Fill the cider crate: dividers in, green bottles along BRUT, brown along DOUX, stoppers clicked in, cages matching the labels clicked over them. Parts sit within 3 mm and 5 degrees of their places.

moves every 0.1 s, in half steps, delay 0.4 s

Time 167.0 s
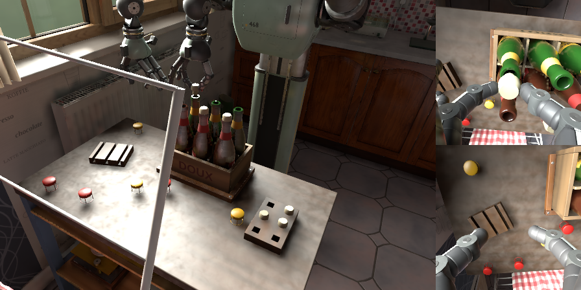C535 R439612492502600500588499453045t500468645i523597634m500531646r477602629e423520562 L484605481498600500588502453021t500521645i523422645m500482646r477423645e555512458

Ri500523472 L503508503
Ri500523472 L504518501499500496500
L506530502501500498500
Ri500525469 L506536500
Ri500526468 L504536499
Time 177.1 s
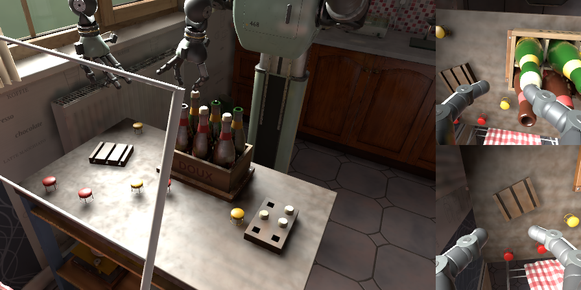C535 R408611488504600499588495453045t500468645i523603629m500531646r477602629e422522560 L479607484487599504585513450037t500526643i523398629m500471647r477398630e556515455

L502498501t500510504
L511490493501502503500
Ri500500501 L524484479502504501500t500507502
L544482460500506500500t500504501e541484480
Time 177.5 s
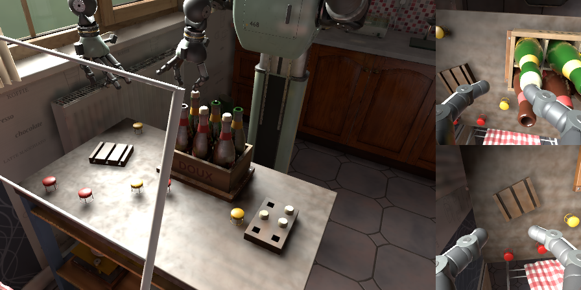C535 R408611488505600499588495453045t500468645i523602629m500531646r477602629e422522560 L479607484488599504586513450038t500527643i523398629m500471647r477398630e555515455

Ri500501499 L559484442500508500500t500497499e556482473
L569490431500508500500t500495498
L573494424499508497500
Ri500504497 L575494420499508497500
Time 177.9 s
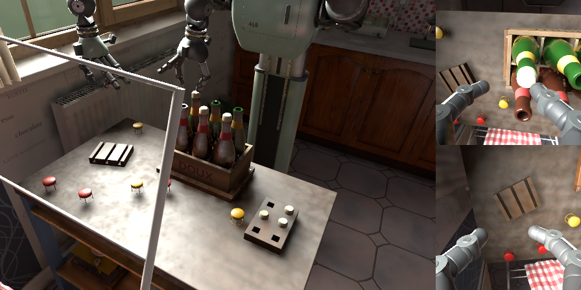C535 R407611488505600499588495453045t500468645i523602629m500531646r477602629e422522560 L481604481488599505584513448046t500535647i523398629m500471647r477398630e558514454

Ri500504496 L572492422499508497500
L574494422499510497500e565490485
Ri500501499 L577496421497510497500
L576498423497510497500
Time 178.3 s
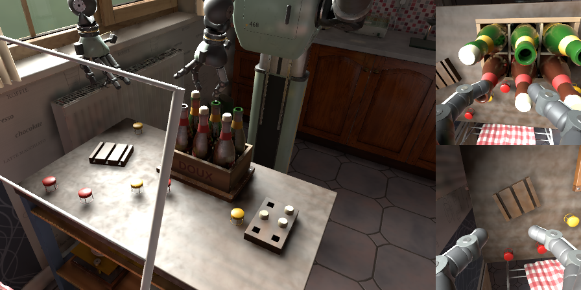C535 R408611488505600499588495453045t500468645i523599632m500531646r477602629e422522560 L495603465489599505581512443042t500531645i523398629m500471647r477398630e573511447

L575504420499510497500
L572514422499508497500
L570526423497508497500e539510492
L565538425497510497500e528514493
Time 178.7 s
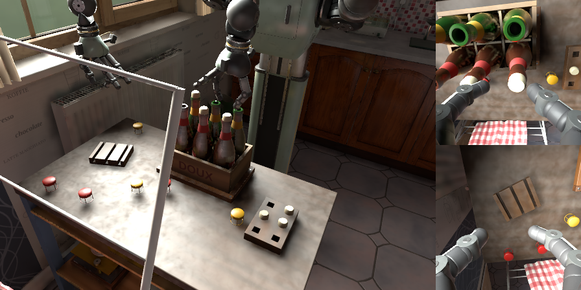C535 R408611488505600499588495453045t500468645i523603629m500531646r477602629e422522560 L509602449491599505578510438042t500530645i523398629m500471647r477398630e589510442

L557550429497510497500
L546564436499508497500
L538578439499508497500
L528586444496508499500e495564473
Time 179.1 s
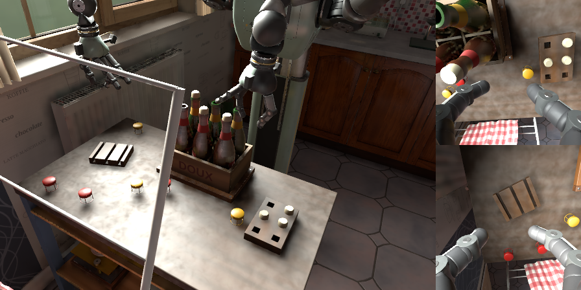C535 R408611488505600499588495453045t500468645i523603629m500531646r477602629e422522560 L526606429494600504573507431042t500530645i523398629m500471647r477398630e601512440

L521592452496506499500e492570474
L514594460498506499500e485574478
L509598467498506499500e477576481
L505598474498506499500e476574485
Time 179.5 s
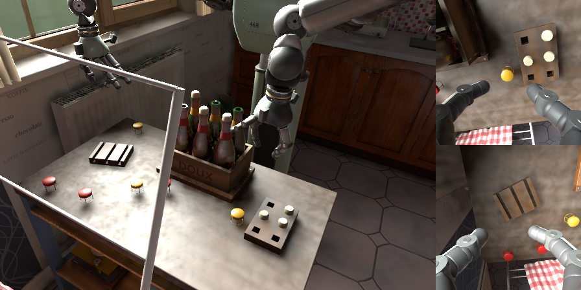C535 R408611488505600499588495453045t500468645i523603629m500531646r477602629e422522560 L534619416496600504568505427042t500530645i523398629m500471647r477398630e604519436

L505594480498504499500e481572489
L502578488497504501500e481560493
L502558494e486544497
L502532501e487524500
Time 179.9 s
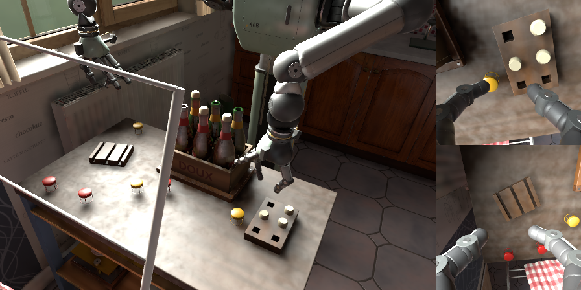C535 R408611488505600499588495453045t500468645i523603629m500531646r477602629e422522560 L537643406498600503564504424042t500530645i523398629m500471647r477398630e602534431

L501514503498500499500e492516499
Le494508500
L504500501
hold
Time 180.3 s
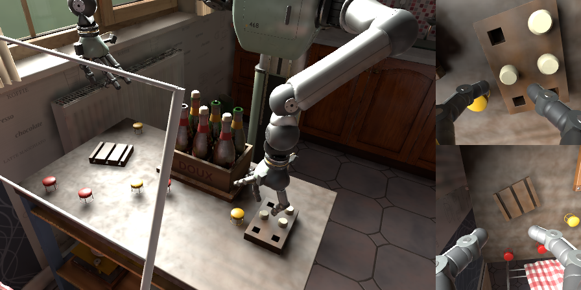C535 R408611488505600499588495453045t500468645i523603629m500531646r477602629e422522560 L537658403498600502562503422042t500530645i523398629m500471647r477398630e598547430

hold
hold
hold
hold
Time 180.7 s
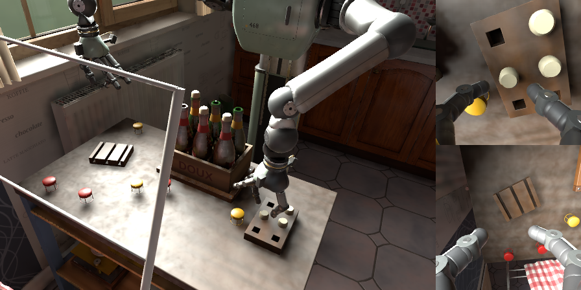C535 R408611488505600499588495453045t500468645i523603629m500531646r477602629e422522560 L537659403498600501562502422042t500530645i523398629m500471647r477398630e598549430

L502512501t500497500m500504500r500499499
L502526501t500493500m500507500
L502532501t500490500m500510500
L502528501499500502500t500497499i500501501m500505499r500499499
L502514501t500499500i500500501m500501500r500498498
L501504503t500498500m500502500r500498498
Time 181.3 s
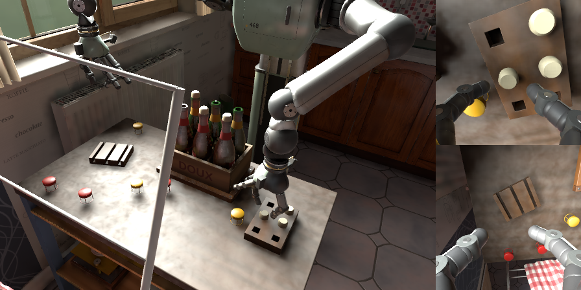C535 R408611488505600499588495453045t500468645i523603629m500531646r477602629e422522560 L537661403498600501562502422039t500529645i523398629m500473647r477399630e598549430

Lt500499500m500502500
Lt500496499i500503502m500507498r500500499
Lt500492498i500506505m500513496r500503502
Lt500491497i500506505m500513495r500506505
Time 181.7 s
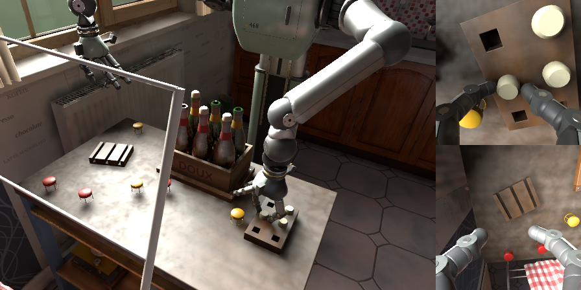C535 R408611488505600499588495453045t500468645i523603629m500531646r477602629e422522560 L537666403497600501562503422027t500524644i523397629m500479646r477399631e597553430

Li500506505m500512496r500506504
Li500506505r500504503
L504496501t500492498i500507505r500503502
L504482501i500507504r500505503
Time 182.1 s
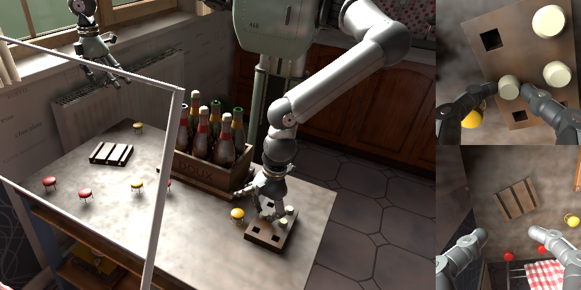C535 R408611488505600499588495453045t500468645i523603629m500531646r477602629e422522560 L537666403497600501562503422022t500522644i523401632m500482646r477404635e597553430

L502464501i500506504r500504502
L497446501i500506504r500504502
L492434504500498500500i500507504r500505503e495460502
L476424508i500504502r500506503
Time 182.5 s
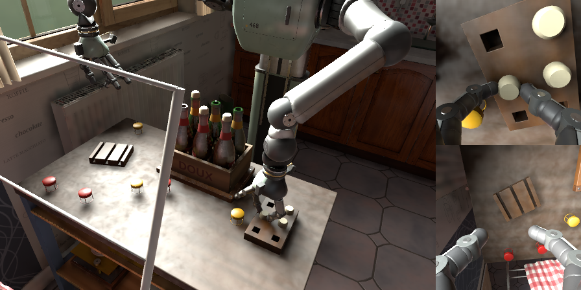C535 R408611488505600499588495453045t500468645i523603629m500531646r477602629e422522560 L537665403497600501562503422021t500521644i523409638m500482646r477409639e597553430

L459414513501498498500
L445414517501496498500i500502501
L436420520500496500500r500503501
L432428525500496500500
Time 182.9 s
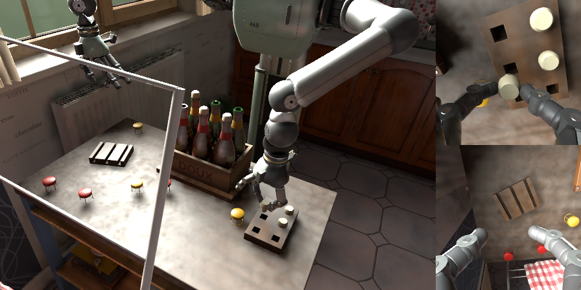C535 R408611488505600499588495453045t500468645i523603629m500531646r477602629e422522560 L536655403497600501563503422021t500521644i523415642m500482646r477414641e599546430

L428432530500496500500
L428434536498496499500
L430436543499494497500e431468529
L430440549501494498500e432460536
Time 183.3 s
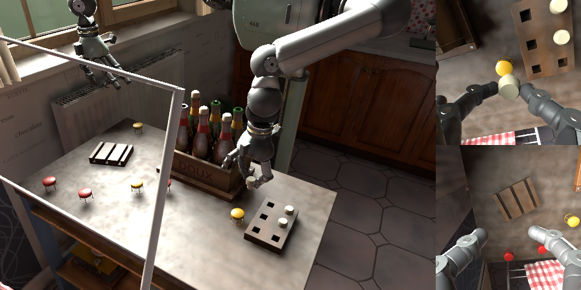C535 R408611488505600499588495453045t500468645i523603629m500531646r477602629e422522560 L523636408497600501565503424021t500521644i523419644m500482646r477420644e592537432

L432444555500494500500e435458539
L435446558500494500500e440466538
L438448563500494500500e440464545
L442454569500494500500e442468545
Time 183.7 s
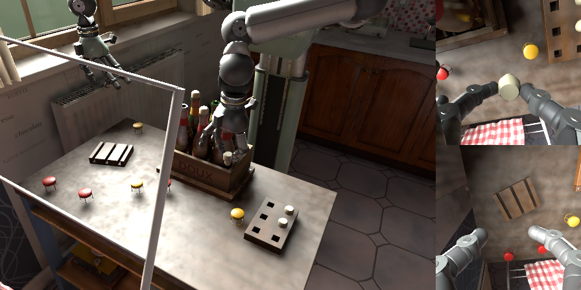C535 R408611488505600499588495453045t500468645i523603629m500531646r477602629e422522560 L507622416498600501568502427021t500521644i523419644m500482646r477422645e579530436

L444456576500494500500e445468548
L448460581500494500500e449470548
L455466586500496500500e455480544
L462474590500496500500e461486539
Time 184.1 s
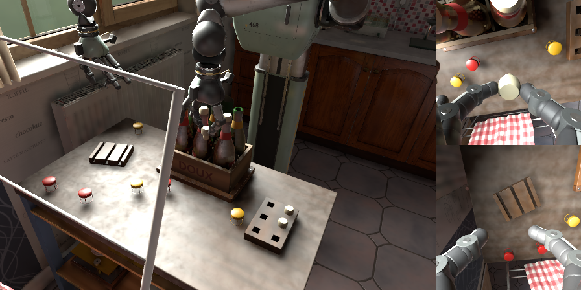C535 R408611488505600499588495453045t500468645i523603629m500531646r477602629e422522560 L493611429499600500571501430021t500521644i523419644m500482646r477422645e567521445

L469480587500494500500e464482542
L477490577e470486536
L485500560500496500500
L494510536
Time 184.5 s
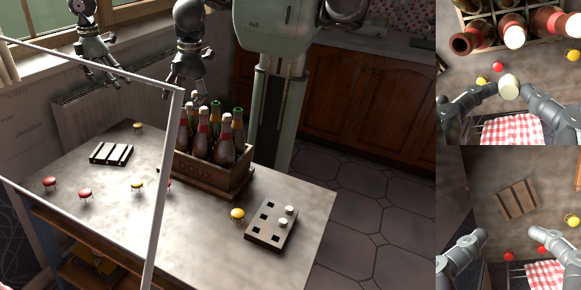C535 R408611488505600499588495453045t500468645i523603629m500531646r477602629e422522560 L481603448499600500574501432021t500521644i523419644m500482646r477422645e557515455

L498516516502498501500
L502510505
L504502501
hold
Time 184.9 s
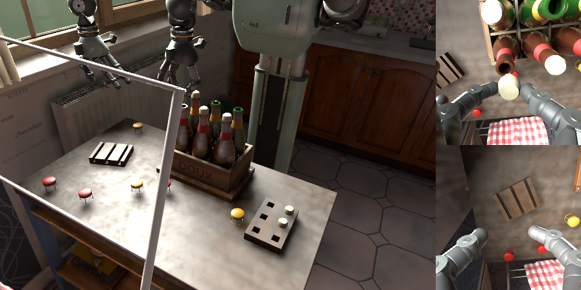C535 R408611488505600499588495453045t500468645i523603629m500531646r477602629e422522560 L476602463500600500576500435021t500521644i523419644m500482646r477422645e551512462

hold
L504510501
L504524499
L504528499
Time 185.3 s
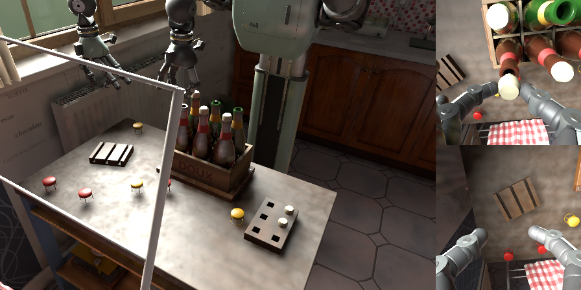C535 R408611488505600499588495453045t500468645i523603629m500531646r477602629e422522560 L476604464499600501577501436021t500521644i523419644m500482646r477422645e551513462

L503522499499500502500
L502512501
hold
hold
